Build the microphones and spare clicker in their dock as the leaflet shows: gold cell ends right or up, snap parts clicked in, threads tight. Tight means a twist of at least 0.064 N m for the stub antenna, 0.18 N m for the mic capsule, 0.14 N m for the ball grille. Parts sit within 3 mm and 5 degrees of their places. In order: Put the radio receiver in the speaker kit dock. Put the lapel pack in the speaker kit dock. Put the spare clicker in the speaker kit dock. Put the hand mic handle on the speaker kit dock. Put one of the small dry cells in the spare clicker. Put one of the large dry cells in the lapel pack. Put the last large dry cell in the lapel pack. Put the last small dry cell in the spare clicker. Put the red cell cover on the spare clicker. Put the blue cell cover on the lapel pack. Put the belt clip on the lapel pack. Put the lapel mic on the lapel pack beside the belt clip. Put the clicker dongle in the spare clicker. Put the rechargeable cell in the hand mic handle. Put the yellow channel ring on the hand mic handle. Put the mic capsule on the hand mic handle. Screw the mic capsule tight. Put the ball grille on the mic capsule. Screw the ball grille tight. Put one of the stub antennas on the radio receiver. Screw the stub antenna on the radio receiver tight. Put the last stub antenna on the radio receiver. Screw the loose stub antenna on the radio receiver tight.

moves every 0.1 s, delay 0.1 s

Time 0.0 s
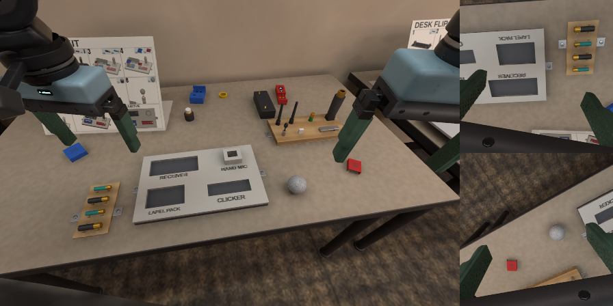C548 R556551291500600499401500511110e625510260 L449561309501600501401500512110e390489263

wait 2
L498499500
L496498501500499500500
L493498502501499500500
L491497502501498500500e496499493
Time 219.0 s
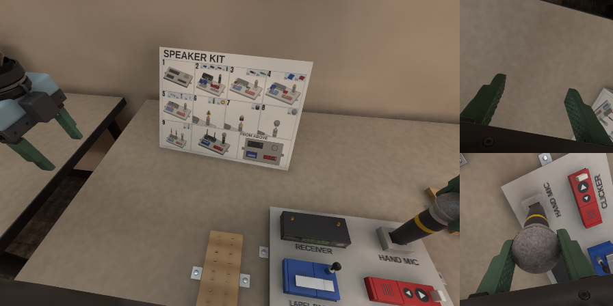C548 R595577286500600500475500403047e647536232 L425570313500600500512500599069e368534264

hold
hold
hold
R500500500500507500500
R500500500500515500500
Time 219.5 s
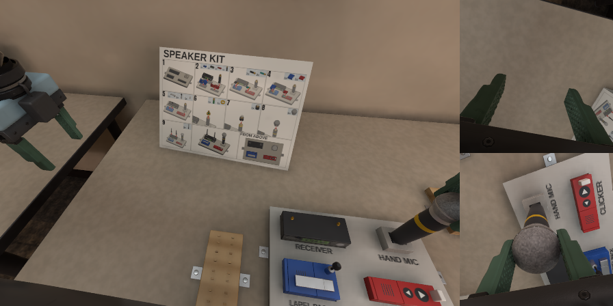C548 R595577286500600500475500403047e647537232 L425570313500600501512499599069e368534264

R500500500500519500500
R500500500500518500500
R500500500500511500500
hold
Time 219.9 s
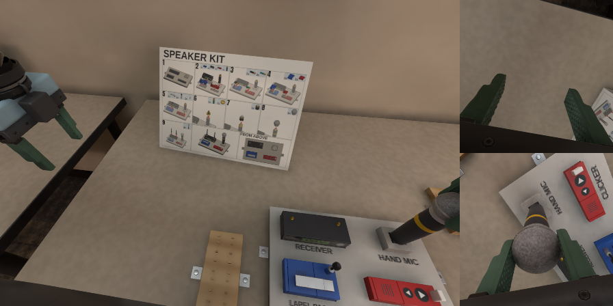C548 R595577286500600500455500411047e647537232 L425570313500600501512499599069e368534264

hold
R500500500500501500516
hold
hold
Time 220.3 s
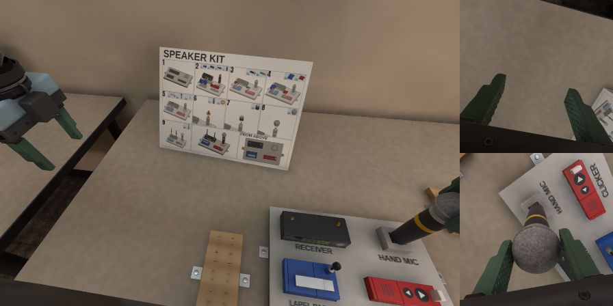C548 R595577286500600500454499411064e647537232 L425570313500600501512499599069e368534264

hold
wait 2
R500494500
R500488500
R501479500500499500500
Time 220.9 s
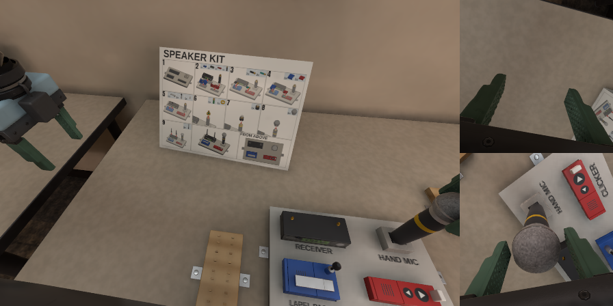C548 R595576286500600500454500411063e647536232 L425570313500600501512499599069e368534264

R504473502500495500467
R512473505500486500500
R521479508500478500500e499493498
R529490511500469500500e502497492
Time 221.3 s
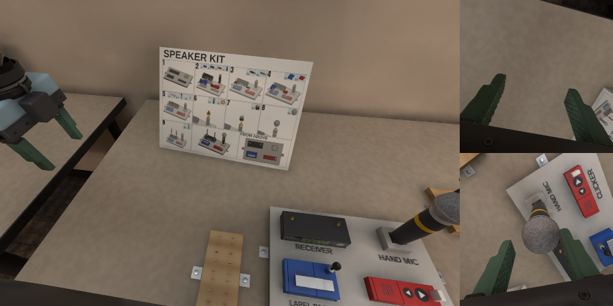C548 R599565288500600500467500406038e647533232 L425570313500600501512499599069e368534264

R534501514500463500500
R536510514500460500500
R537515515500458499500
R538516515500458499500
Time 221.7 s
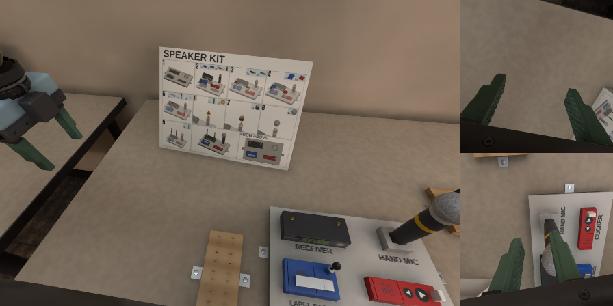C548 R613566294499600500522500402030e647535230 L425570313500600501512499599069e368534264

R538517515500458500500
R538518515501457500500
R537518515501458499500
R537518515501458499500e500502503
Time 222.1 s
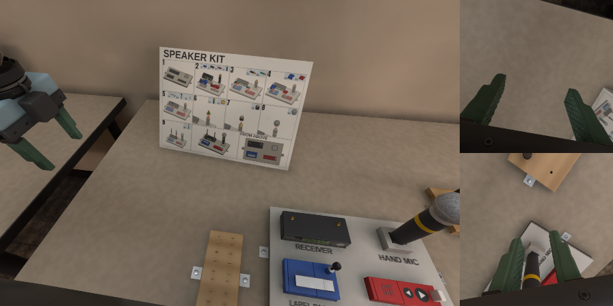C548 R629573301499600500576501434030e648538230 L425570313500600501512499599069e368534264

R537518515500458500500e499500505
R538518515500458500500
R537518516501458500500
R535518515501460499500
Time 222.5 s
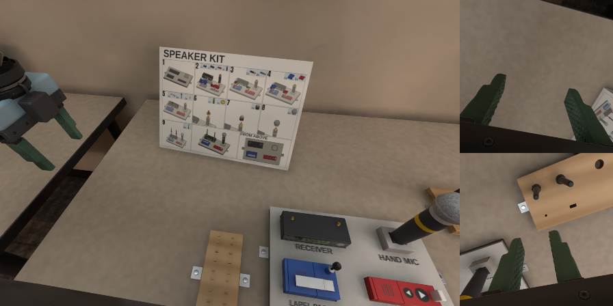C548 R646581308498600499600502491030e647539233 L425570313500600501512499599069e368534264

R531516513501464499500
R523512509500473500500
R514507506500483500500
R506503503
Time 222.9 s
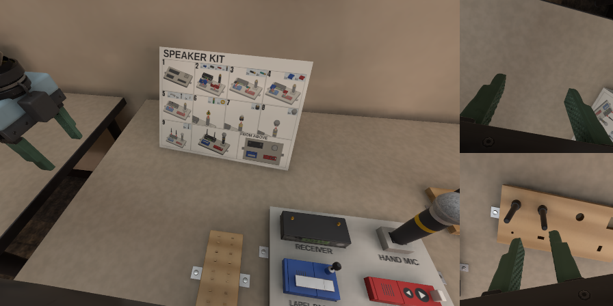C548 R657587313498600499593502537030e645540238 L425570313500600501512499599069e368534264

R502501501501498499500
hold
R500500500
R499501501
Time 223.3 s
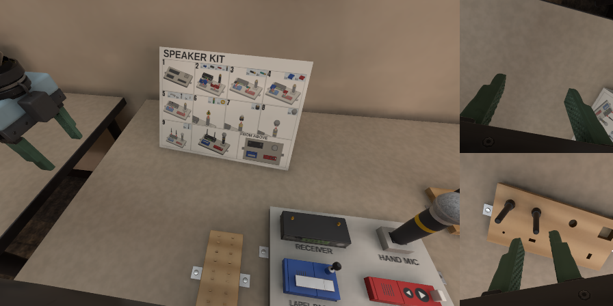C548 R659587313499600500591501541030e645540238 L425570313500600501512499599069e368534264

R499507501
R499513501500501500500
R500518500
R500520500
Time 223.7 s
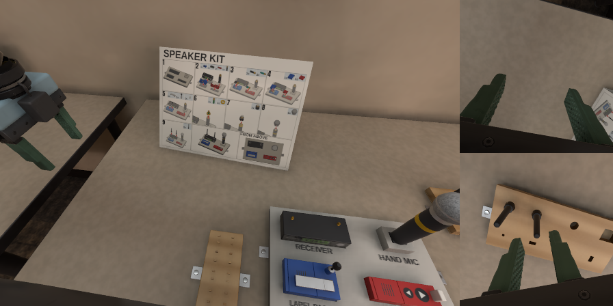C548 R658591314499600500592501540030e645542238 L425570313500600501512499599069e368534264

R500522500
R500522500
R500521500
R500520501
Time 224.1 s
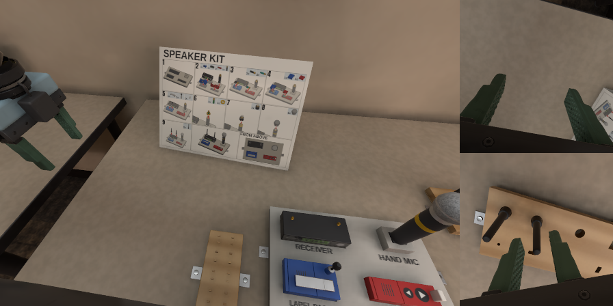C548 R658601314499600500592501540030e645545238 L425570313500600501512499599069e368534264

R500516500
R500510500
R500505500
hold
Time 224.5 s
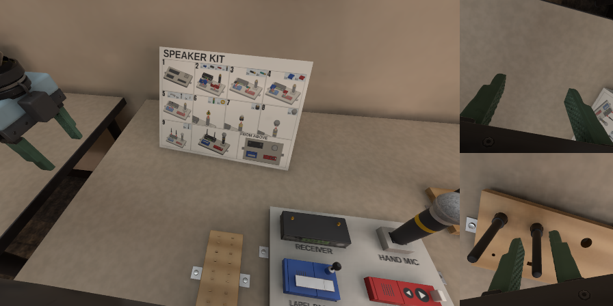C548 R658607314499600500592501540030e645546238 L425570313500600501512499599069e368534264

hold
R500499500500500500470
hold
R500500500
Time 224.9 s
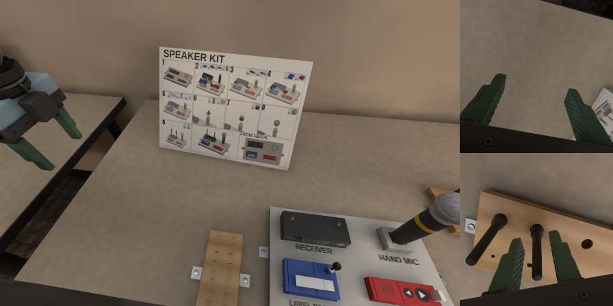C548 R658607314499600500592501540017e645546238 L425570313500600501512499599069e368534264

hold
hold
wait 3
R500496500
R500491500
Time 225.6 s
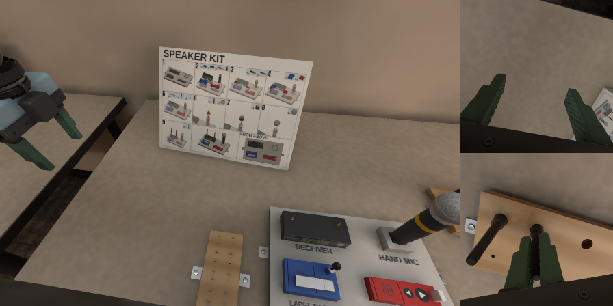C548 R658606314499600500592501540009e645546238 L425570313500600501512500599069e368534264

R500483500
R500476500
R500469500e500487499
R498464501500499500500
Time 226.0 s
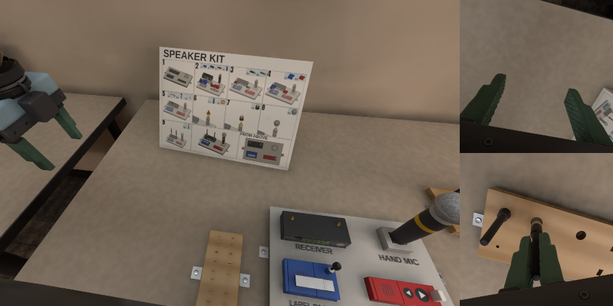C548 R658597314499600500592501540009e645543238 L425570313500600501512499599069e368534264

R494460502500494500500
R487460503500488500500
R477465505500478500500
R468472507500469500500
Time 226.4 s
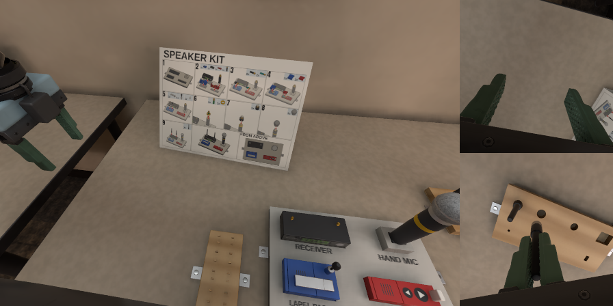C548 R653580315499600501583500556009e645538240 L425570313500600500512500599069e368534264

R459483508500460500500
R453493507499454500500
R451499505499452500500
R451502502500451500500e497499508
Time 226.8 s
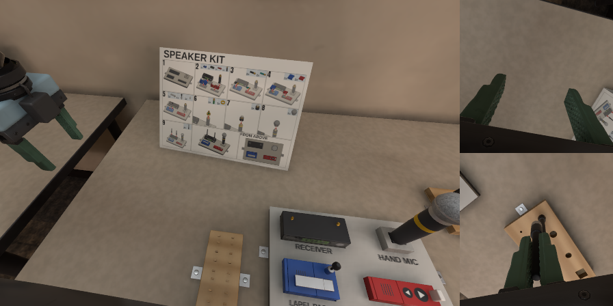C548 R633576318500600500531500595009e643538243 L425570313500600500512500599069e368534264

R451504499500451501500e497499507
R452504497500450501500e497499507
R452504495500450501500
R453503492500451500500
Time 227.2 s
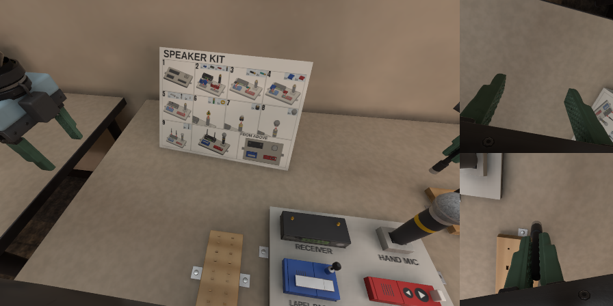C548 R612577316499600500457499590009e642537246 L425570313500600501512500599069e368534264

R454503489500451500500
R454504487499450500500
R454505484499450500500
R455506482500450500500e493500512
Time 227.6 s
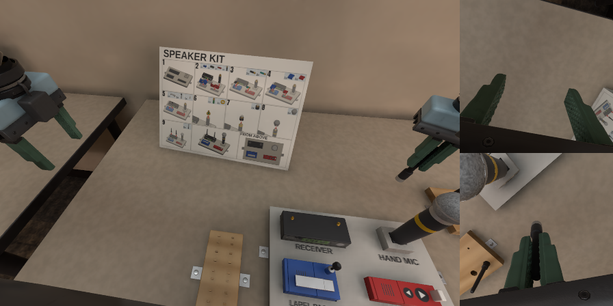C548 R592579309500600500407500537009e639538251 L425570313500600501512499599069e368534264

R455508479500450501500e494499510
R456510476499451501500
R459514475499454500500
R464515477500459500500
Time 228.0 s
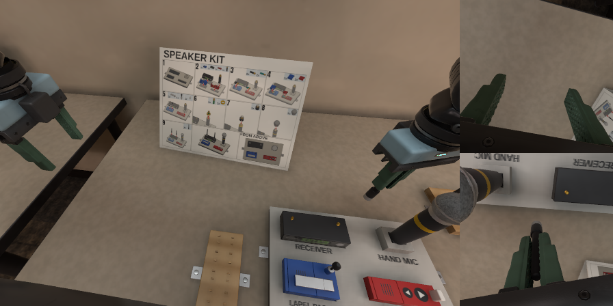C548 R574584299500600499406500465009e636540256 L425570313500600500512500599069e368534264

R472513481500467500500
R481511486500477500500
R490509493500488501500
R496508497
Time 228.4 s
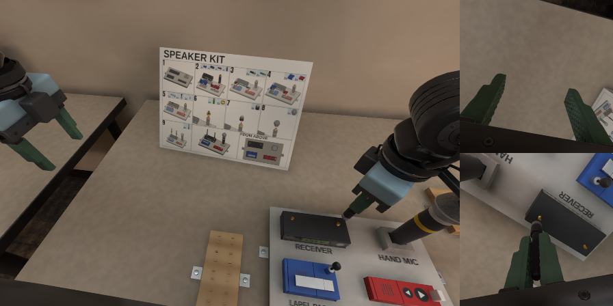C548 R565589293500600500425499433009e634543260 L425570313500600501512500599069e368534264

R500506499
R500504500500500500500
hold
hold
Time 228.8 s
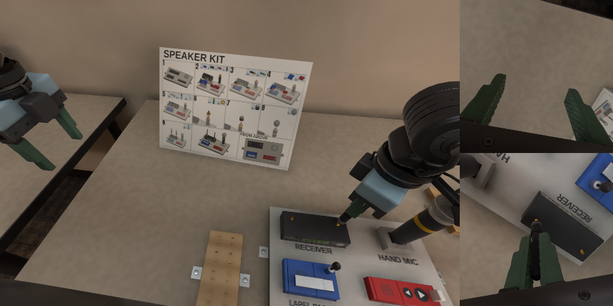C548 R565590292499600499426499433009e634544259 L425570313500600501512499599069e368534264

hold
R501502500
R501505500
R500506500e500499500
R500506500
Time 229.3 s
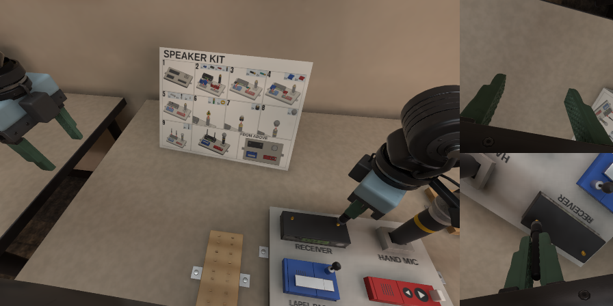C548 R565592292499600499426499433009e634544259 L425570313500600501512499599069e368534264

R500505500
R500505500
R500505500
R500505500
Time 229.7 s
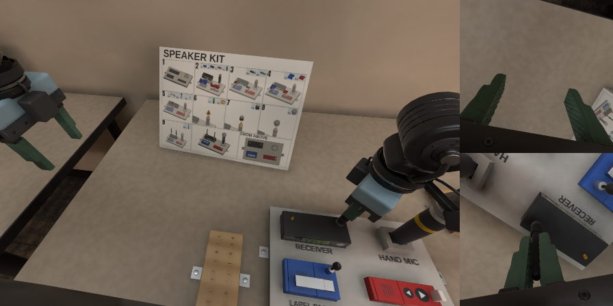C548 R565594292499600499426499433009e634544259 L425570313500600501512499599069e368534264

hold
hold
hold
R500501500500522500500
R500501500500544500500
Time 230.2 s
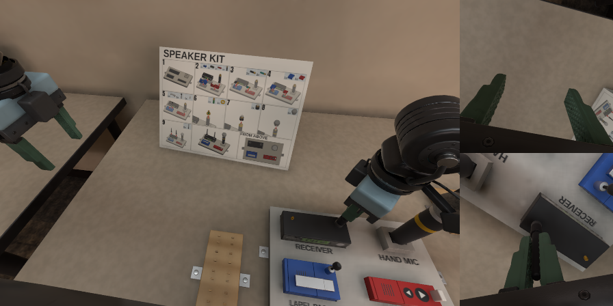C548 R565595292499600499423499436009e634545259 L425570313500600501512499599069e368534264

R500501500500552500500e500499500
R500501500500553500500
R500501500500553500500
R501501500500553500500
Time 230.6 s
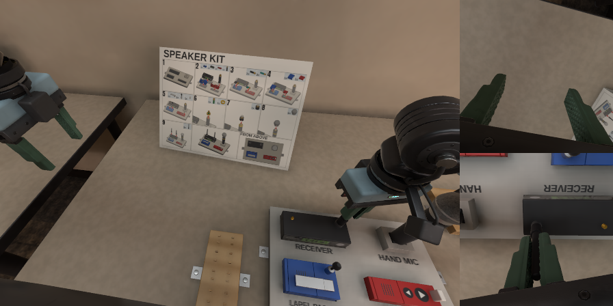C548 R565595292499600499400499508009e634545259 L425570313500600501512499599069e368534264

R501501500500553500500e501498499
R501501500500553500500
R501501500500553500500
R501501500500553500500
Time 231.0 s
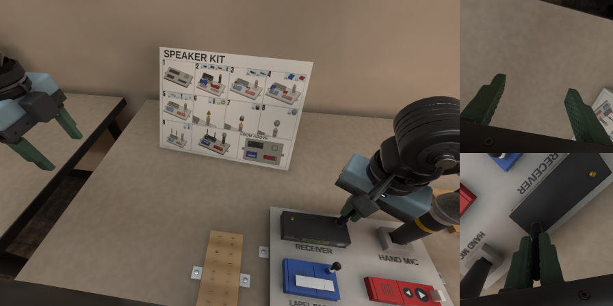C548 R565595292499600499435500576009e634545259 L425570313500600501512499599069e368534264

R501501500500553501500e500498499
R501501500500553501500
R501501500500553500500
R501501500500553500500
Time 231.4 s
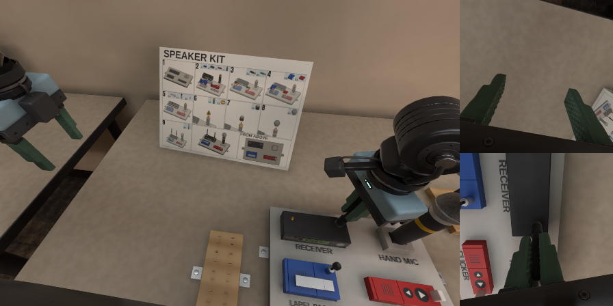C548 R565595293499600499509501600009e634545259 L425570313500600501512500599069e368534264

R501501500500552500500e501498499
R501500499500553500500
R501500499500553500500
R501500499500552500500
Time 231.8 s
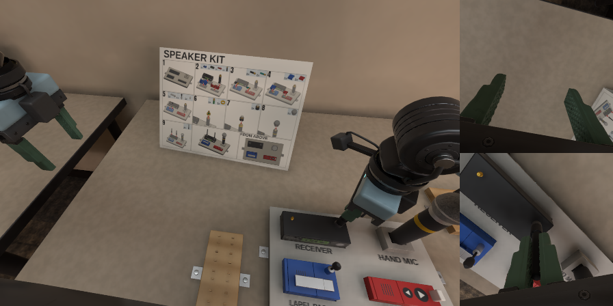C548 R565595293499600500577501564009e634545259 L425570313500600501512500599069e368534264

R501500499500553500500e500499500
R501500499500553501500
R501500499500553501500
R501500499500552500500e501498499
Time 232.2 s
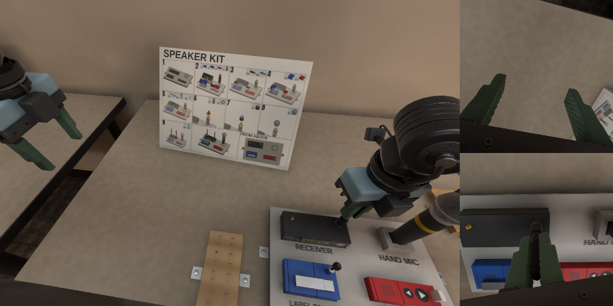C548 R565595293499600500600501490009e634545259 L425570313500600501512499599069e368534263

R500500499500552500500
R500500499500552500500
R500500499500552500500
R500500499500553500500e500498500
